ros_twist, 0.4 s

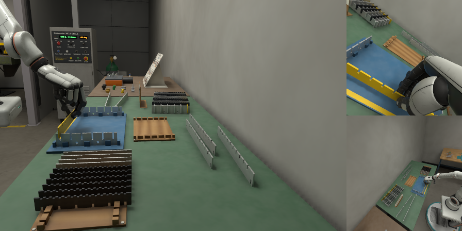R 435 -262 79, 4 1 -100, 97 -23 4, 0, tips 21 56 176, 33 76 177, 9 77 178, -14 61 79, -31 60 73. Base. Camera 476 -1306 344, 33 91 -26, 94 -34 2

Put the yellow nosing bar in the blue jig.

twist: {linear: {x: -0.003, y: 0.000, z: -0.023}, angular: {x: 0.00, y: -0.05, z: 0.00}}
gripper: {position: 0.000}
thumb: {thumb_x: 0.000, thumb_y: 0.000, thumb_z: 0.000}
index: {index_x: 0.000, index_y: 0.000, index_z: 0.000}
middle: {middle_x: 0.000, middle_y: 0.000, middle_z: 0.000}
ring: {ring_x: 0.000, ring_y: 0.000, ring_z: 0.000}
little: {little_x: 0.000, little_y: 0.000, little_z: 0.000}
cmd_vel: {linear: {x: 0.000, y: 0.000}, angular: {z: 0.000}}
